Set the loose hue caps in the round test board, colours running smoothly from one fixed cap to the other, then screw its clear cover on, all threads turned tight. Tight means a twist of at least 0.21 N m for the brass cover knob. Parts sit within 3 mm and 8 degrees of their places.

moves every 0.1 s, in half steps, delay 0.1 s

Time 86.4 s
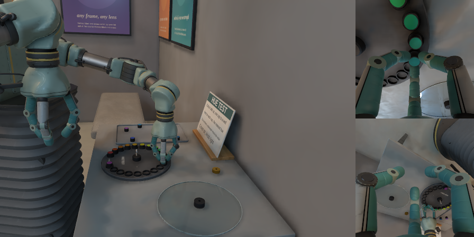C519 R435558386500600500480500598039t500472647i524514647m476514647e391520335 L494614466500600500588500547016t500515646i514492646m487492646e457547526

hold
hold
L498498500t500495498i494504497m506503497
L498500500t500501500i499500500m501500500
Lt500502500i501499500m499499500
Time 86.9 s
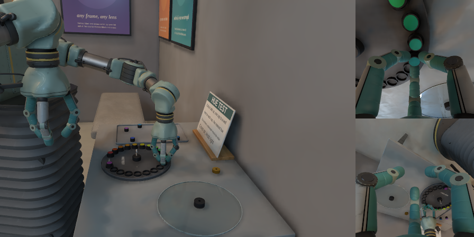C519 R435558386500600500480500598039t500472647i524514647m476514647e391520335 L494614466500600500588500547017t500516646i515492646m486492646e457547526

L498496502t500503500i502499500m498499500
L497484505t500502500i502499500m497498500
L498468511m497498500
L498460535t500502500i501499500m497498500
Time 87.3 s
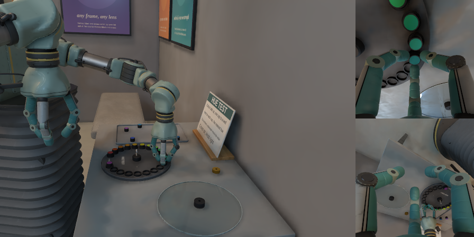C519 R435558386500600500480500598039t500472647i524514647m476514647e391520335 L494612466500600500588500547022t500519646i517490646m484490646e457546527

L499462565t500502500i501499500
L501474597t500502500i501499500m498499501
L500484618i501499500
L500492630
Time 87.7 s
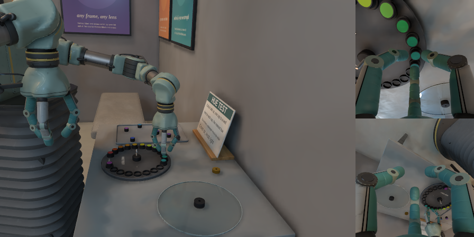C519 R435558386500600500480500598039t500472647i524514647m476514647e391520335 L494608480501600500588500547026t500521646i518489646m482489646e457543540

L500496632
L500496632
L500496632
L500498632i501500500
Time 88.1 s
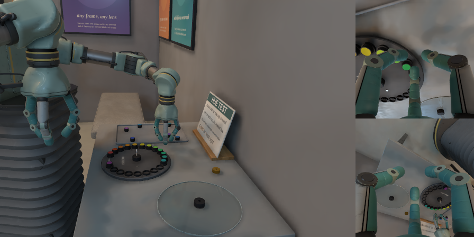C519 R435558386500600500480500598039t500472647i524514647m476514647e391520335 L495607502500600500588500547027t500521646i518489646m481489647e453542559

L500498632
L498498632
L498498632
L500498632
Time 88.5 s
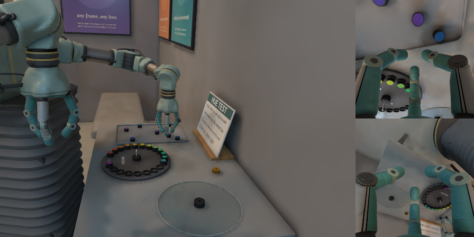C519 R435558386500600500480500598039t500472647i524514647m476514647e391520335 L495607525500600500588500547027t500521646i519489646m481489647e445540575

L500498632
L500498632
L500498632
L501498624
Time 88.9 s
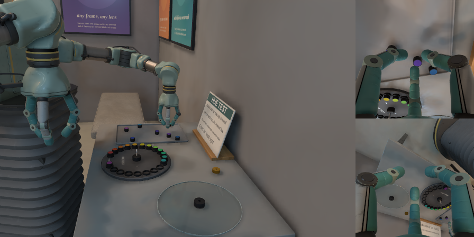C519 R435558386500600500480500598039t500472647i524514647m476514647e391520335 L496607547500600500588500547027t500521646i519489646m481489647e437538586

L500500616
L498506596
L499514577
L499516551
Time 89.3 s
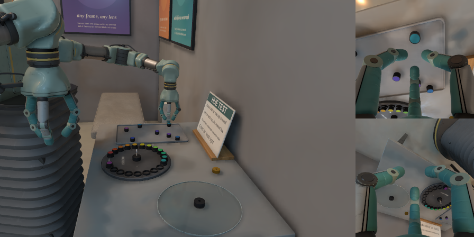C519 R435558387500600500480500598039t500472647i524514647m476514647e391520335 L496609565500600500588500547027t500521646i519489646m481489647e432538593

L499516531
L498510514
hold
hold
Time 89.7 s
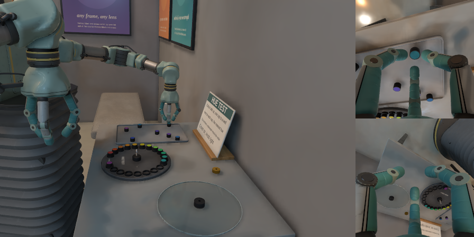C519 R435558387500600500480500598039t500472647i524514647m476514647e391520335 L496611569500600500588500547027t500521646i519489646m481489647e431539593

hold
hold
hold
L497498496
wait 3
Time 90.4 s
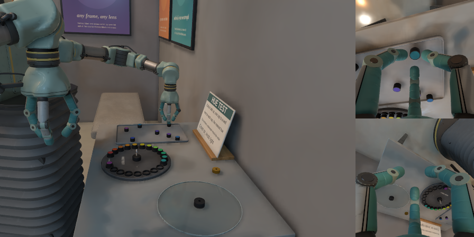C519 R435558387500600500480500598039t500472647i524514647m476514647e391520335 L496611569500600500588500547027t500521646i519489646m481489647e431539593

hold
L498510500
L500522500
L498526500
L500522498t500496500i497501500m504502500
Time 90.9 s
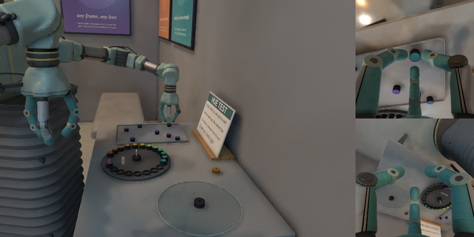C519 R435558387500600500480500598039t500472647i524514647m476514647e391520335 L496614569500600500588500547027t500521646i519489646m481489647e431540593

L498514498i496502500m504503500
Lt500496500m504503500
L498500500t500496500i496502500m504503500
L498496500i496502500
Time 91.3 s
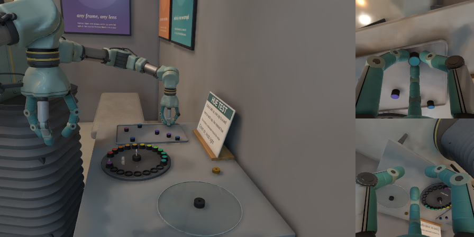C519 R435558387500600500480500598039t500472647i524514647m476514647e391520335 L496616568500600500588500547019t500517646i516491646m485491647e431541592

L498480500t500497498i496502498m505503497
L497464494t500494496i491505495m510506494
L497448470500502500500t500490494i487508492m514508491
L496444442500504500500t500490496i488507493m513507493
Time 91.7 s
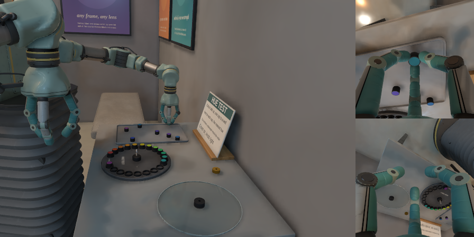C519 R435558387500600500480500598039t500472647i524514647m476514647e391520335 L496612567500600500588500547016t500516645i514492646m487493646e431539593

L494454406500506500500t500491496
L494468381500508500500
L493482363500508500500
L492492359500510500500
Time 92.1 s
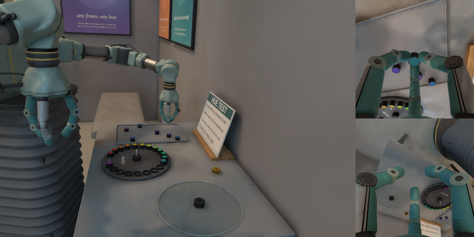C519 R435558387500600500480500598039t500472647i524514647m476514647e391520335 L496606549500600500590500544016t500516646i514492646m487493646e437537587

L492496357500510500500
L490498358500510500500
L490496358498512500500
L492498359498512500500
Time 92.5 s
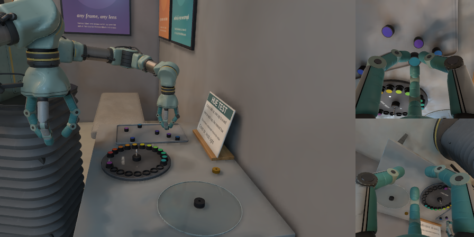C519 R435558386500600500480500598039t500472647i524514647m476514647e391520335 L494606524500600500593500538016t500516646i514492646m487493646e445539575

L492498359498512500500e548514402
L492498359500512500500e546516393
L492496359500512500500
L492496359500512500500
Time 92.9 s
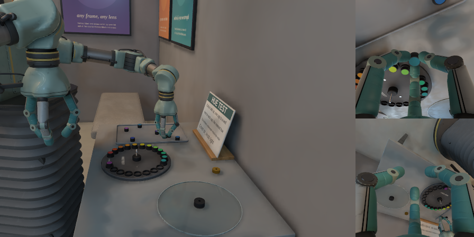C519 R435558386500600500480500598039t500472647i524514647m476514647e391520335 L493606500500600500595500531016t500516646i514492646m487493646e453541558

L492496359500512500500
L492498361500510498500
L491500368500510498500
L491502378498508498500
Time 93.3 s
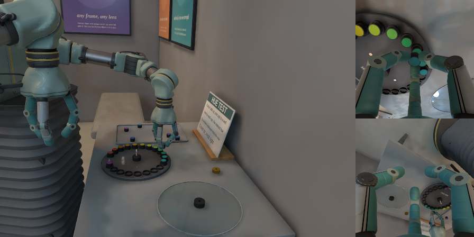C519 R435558386500600500480500598039t500472647i524514647m476514647e391520335 L492606476500600500597500525016t500516646i514492646m487493646e458541537

L493508398498508498500
L494514420
L495518448500504500500
L497518470
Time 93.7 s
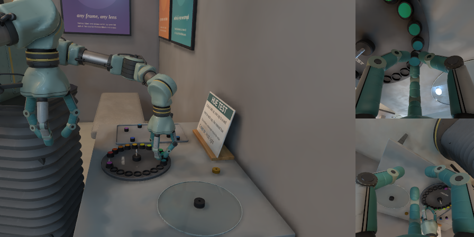C519 R435558386500600500480500598039t500472647i524514647m476514647e391520335 L491608460500600500598500521016t500516646i514492646m487493646e458543523

hold
hold
hold
hold
hold
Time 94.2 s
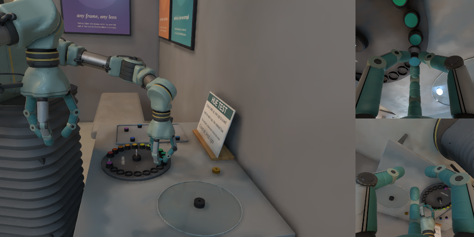C519 R435558386500600500480500598039t500472647i524514647m476514647e391520335 L491610459500600500598500521016t500516646i514492646m487493646e458544521

L498498502
L499498504
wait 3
L498506502
L498516502
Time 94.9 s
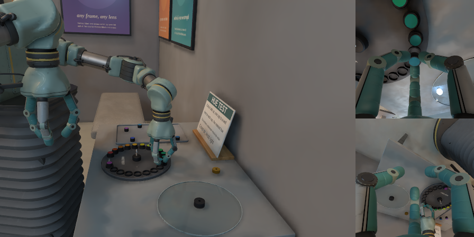C519 R435558386500600500480500598039t500472647i524514647m476514647e391520335 L491610459500600500598500521016t500516646i514492646m487493646e458544521

L498520500
L498516500
L496508501
L496504503
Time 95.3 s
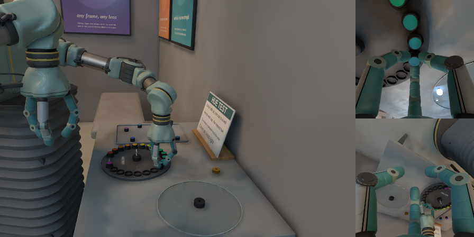C519 R435558386500600500480500598039t500472647i524514647m476514647e391520335 L491614459500600500598500521016t500516646i514492646m487493646e457546520

hold
L498498502
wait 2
L498498502t500495498i494503497m506504497
Lt500499500i499500500m501500500
Lt500502500i501499500m499499500
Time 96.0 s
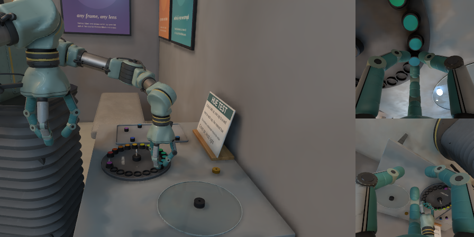C519 R435558386500600500480500598039t500472647i524514647m476514647e391520335 L491614459500600500598500521016t500516646i515492646m486492646e457546520

L498496502t500503500i502499500m498499500
L497484505t500503500i502499500m497499500
L494468511t500502500m498499500
L488460535m497498500
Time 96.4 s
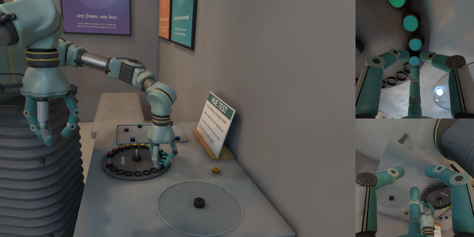C519 R435558386500600500480500598039t500472647i524514647m476514647e391520335 L491613459500600500598500521022t500519646i517490646m484491646e457545521

L479462565t500501500i501499500
L470472597t500502500i501499500
L463484616i501499500e490500621
L459492627m499499500e481508627
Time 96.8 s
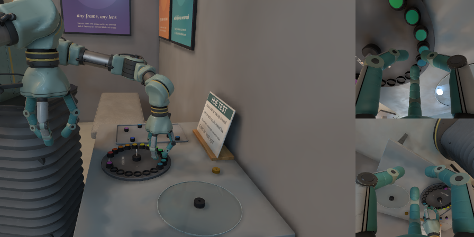C519 R435558386500600500480500598039t500472647i524514647m476514647e391520335 L488608470500600500598500521026t500521646i518490646m482490646e458542537

L457496629e473506626
L457498629
L457498629i501500500
L457498629
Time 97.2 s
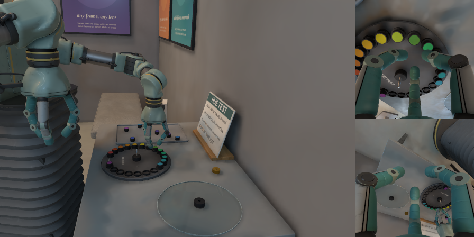C519 R435558386500600500480500598039t500472647i524514647m476514647e391520335 L481607492501600500598500521027t500522646i518489646m481489646e452543560

L458498631
L458498631
L458500631
L457500629
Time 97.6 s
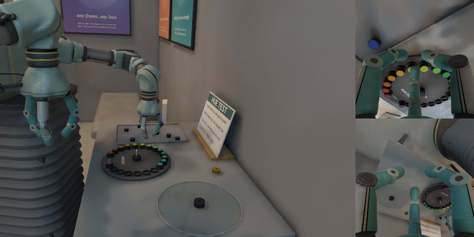C519 R435558386500600500480500598039t500472647i524514647m476514647e391520335 L474607514500600500598500521028t500522646i519489646m481489646e442541580

L459498629
L459498629
L459498627
L460500621
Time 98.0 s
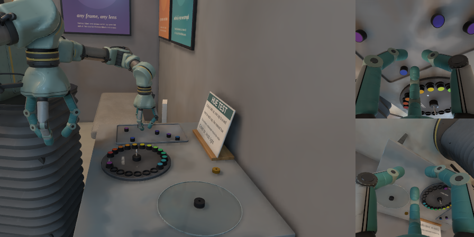C519 R435558386500600500480500598039t500472647i524514647m476514647e391520335 L468607536500600500598500521028t500522646i519489646m481489646e427539597

L462502612
L468506595
L474512575
L485516551
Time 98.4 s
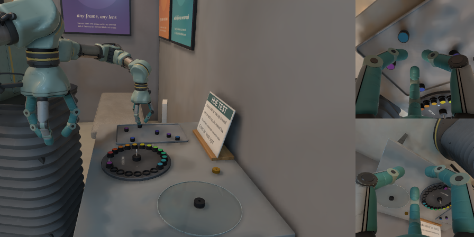C519 R435558387500600500480500598039t500472647i524514647m476514647e391520335 L462608555500600500598500521028t500522646i519489646m481489646e414537607

L489516530
L494510513
hold
hold
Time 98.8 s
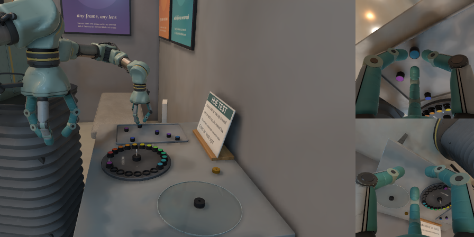C519 R435558387500600500480500598039t500472647i524514647m476514647e391520335 L460611560500600500598500521028t500522646i519489646m481489646e411537608

L498498500
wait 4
L500498498
hold
hold
hold
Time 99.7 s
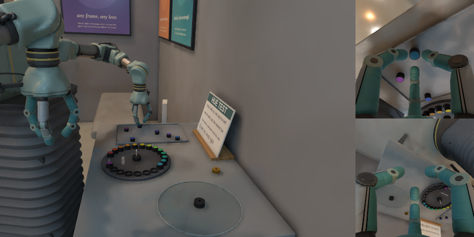C519 R435558387500600500480500598039t500472647i524514647m476514647e391520335 L460611560500600500598500521028t500522646i519489646m481489646e411537608

L498510498
L498522498
L498528498
L498522500t500497500i497501500m503502500
L498514500t500496500i496502500m504502500
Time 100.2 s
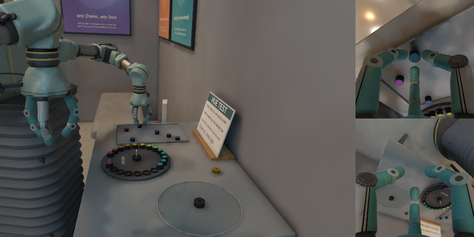C519 R435558387500600500480500598039t500472647i524514647m476514647e391520335 L460615560500600500598500521028t500522646i519489646m481489646e411539608

hold
Lt500496500i496502500m504502500
L500496498t500496500i496502500m503502500
L500482498t500497499i496502498m504503498
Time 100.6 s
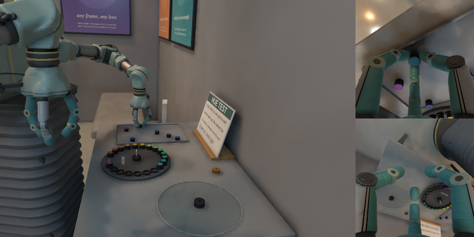C519 R435558387500600500480500598039t500472647i524514647m476514647e391520335 L460616560500600500598500521019t500517646i515491646m485491647e411539608

L499464496t500494497i491505495m509506495
L503442483t500491495i487508492m513508492
L508428462500502500500i488507493
L514428431500504500500i489507494m512506494
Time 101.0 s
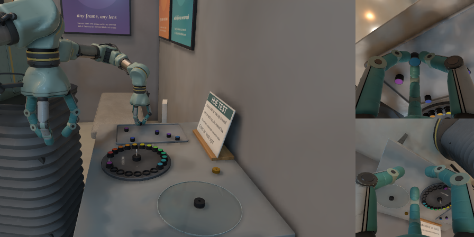C519 R435558387500600500480500598039t500472647i524514647m476514647e391520335 L461610558500600500598500521016t500516646i514492645m486492646e413537607

L522436403500506500500
L527454384500508500500
L529470373500510500500
L531484371500510500500e600500412
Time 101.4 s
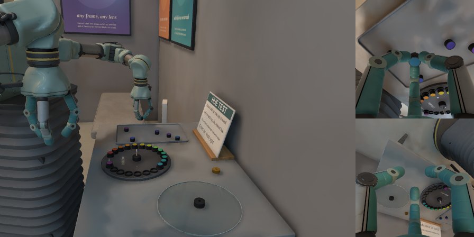C519 R435558387500600500480500598039t500472647i524514647m476514647e391520335 L465601542500600500599500517016t500516646i514492645m486492646e426536598

L530492369500510500500e597506402
L530496369500510500500e591506395
L530496369500510500500
L532498369500510498500
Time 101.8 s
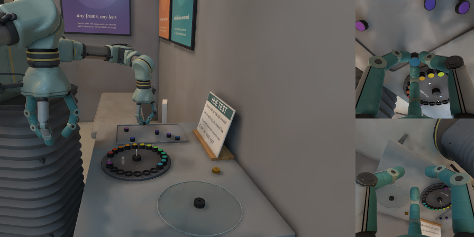C519 R435558386500600500480500598039t500472647i524514647m476514647e391520335 L470599520500600500599500511016t500516646i514492645m486492646e442537581

L532498369500510498500
L530498369498512498500
L530496369498512500500
L530496369498512500500
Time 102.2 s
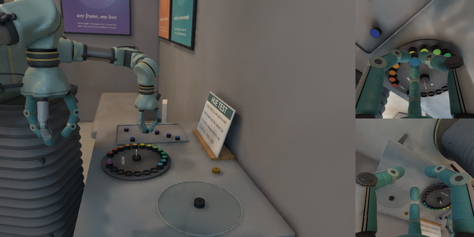C519 R435558386500600500480500598039t500472647i524514647m476514647e391520335 L476600497500600500600500505016t500516646i514492645m486492646e453537560

L530498369500510500500
L530500369500510498500
L531504371500508498500
L528514380498508498500
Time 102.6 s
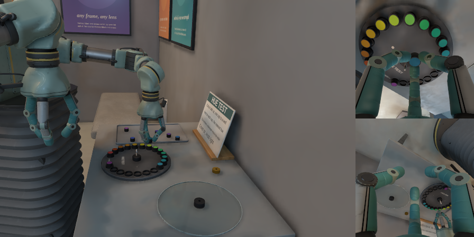C519 R435558386500600500480500598039t500472647i524514647m476514647e391520335 L481600474499600500600501499016t500516646i514492645m486492646e458537537

L524526394498508498500
L518538418
L512544441500504498500
L508540466
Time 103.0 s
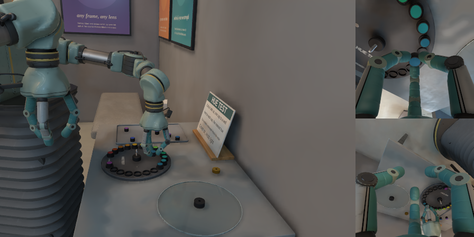C519 R435558386500600500480500598039t500472647i524514647m476514647e391520335 L486605456499600500600501494016t500516646i514492645m486492646e458540520

L504530485500502498500
L501516496
hold
hold
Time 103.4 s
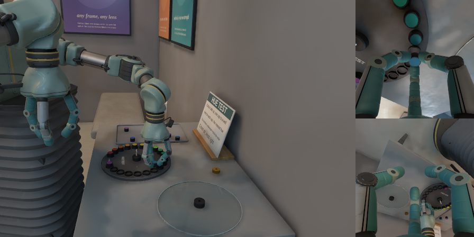C519 R435558386500600500480500598039t500472647i524514647m476514647e391520335 L487610453500600500600500493016t500516646i514492645m486492646e457543517

hold
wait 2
L497496505
hold
hold
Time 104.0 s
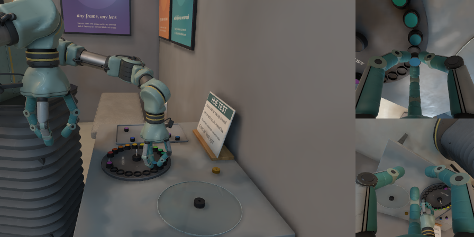C519 R435558386500600500480500598039t500472647i524514647m476514647e391520335 L487610453500600500600500493016t500516646i514492645m486492646e457543517

hold
L498498502
Lm511507494
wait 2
L498506502
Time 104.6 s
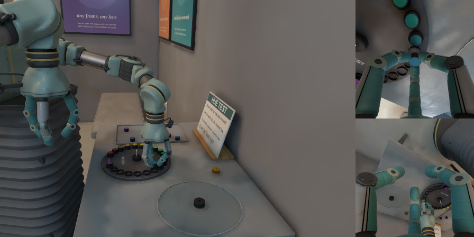C519 R435558386500600500480500598039t500472647i524514647m476514647e391520335 L487610453500600500600500493016t500516646i514492645m486492646e457543517

L498516502
L496520503
L496518503
hold
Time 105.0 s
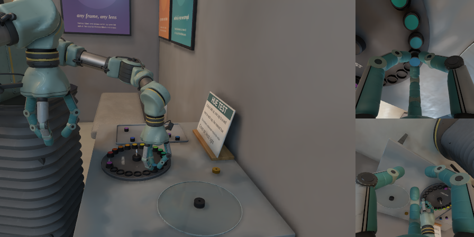C519 R435558386500600500480500598039t500472647i524514647m476514647e391520335 L487613453500600500600500493016t500516646i514492645m486492646e457545517

hold
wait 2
L498498502t500495498i495503498m506504497
L498500502t500501500i499500500m501500500
Lt500502500i501499500m499499500
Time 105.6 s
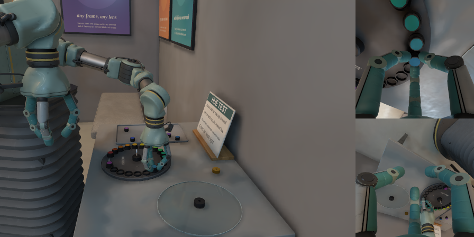C519 R435558386500600500480500598039t500472647i524514647m476514647e391520335 L487614453500600500600500493016t500516646i514492646m486492646e457545517

L498496502t500503500i502499500m498499500
L498484502m497498500
L499470508i502499500
L505460532500502500500t500501500
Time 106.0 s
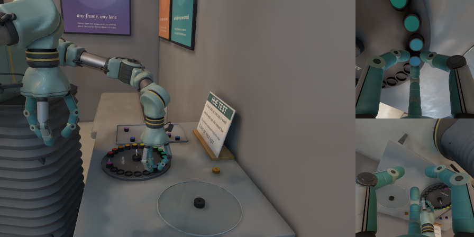C519 R435558386500600500480500598039t500472647i524514647m476514647e391520335 L487613453500600500600500493021t500519646i516491646m484491646e457544518

L514462558500504500500t500501500i502499500m498499500
L521472588500506500500t500502500i502499500
L527482607500508500500t500502501m498499501e502492585
L531490619500510500500
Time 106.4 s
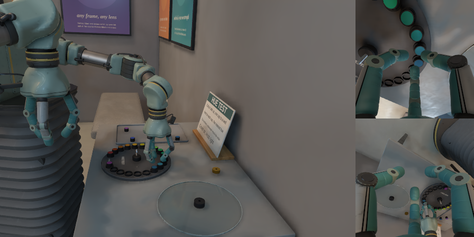C519 R435558386500600500480500598039t500472647i524514647m476514647e391520335 L489608463500600500600500491026t500521646i518490646m482490646e458540529

L531496622500512500500
L531498622500512500500
L531498622500512500500
L531498622500512500500
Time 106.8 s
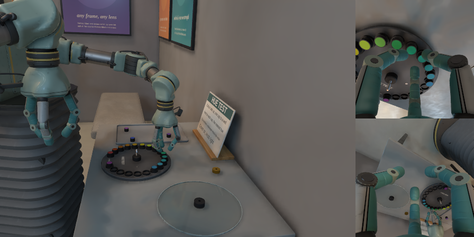C519 R435558386500600500480500598039t500472647i524514647m476514647e391520335 L495607484500600500599500484028t500522647i519489646m481489647e457539545

L531498622500514500500
L531496622500514500500
L531496620500514500500
L528498615500512500500
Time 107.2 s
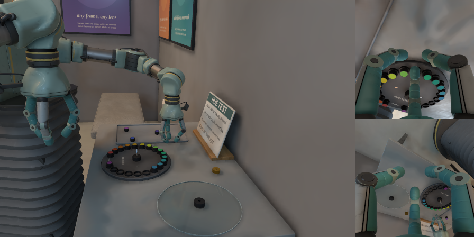C519 R435558386500600500480500598039t500472647i524514647m476514647e391520335 L501607505500600500597500476028t500522647i519489646m481489647e454537558

L527502607500512500500
L522508590500510500500
L517514572500510500500
L510518549500508500500
